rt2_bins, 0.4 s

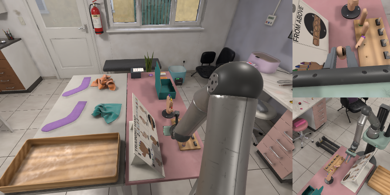R 547 -49 135, 71 0 -71, 0 -100 0, 21. Camera 19 142 795, 78 -7 -62, -9 -100 0

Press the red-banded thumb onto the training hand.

0 147 128 141 128 128 128 255
